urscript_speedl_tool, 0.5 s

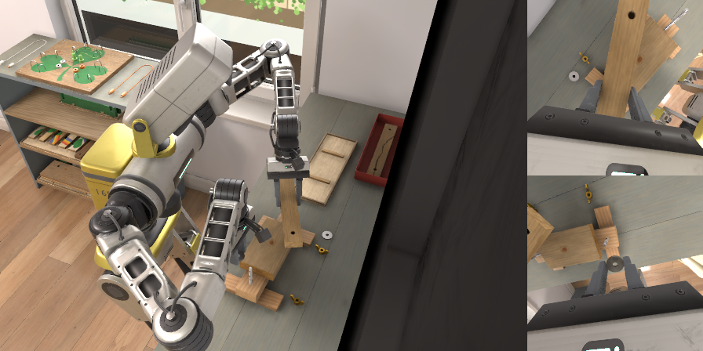R -61 924 691, 4 100 1, -42 3 -91, 29. L 67 963 898, 3 91 -42, -100 1 -6, 45. Base. Camera 1115, 0 69 72, 100 0 0

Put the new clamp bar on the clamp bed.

speedl(in_tool([0.000, 0.000, 0.000, 0.00, 0.00, 0.00]), a=5) # right
rq_move(255) # right
speedl(in_tool([0.111, 0.077, 0.058, -0.38, 0.02, 0.83]), a=5) # left
rq_move(175) # left
set_base([0.000, 0.000, 0.000])
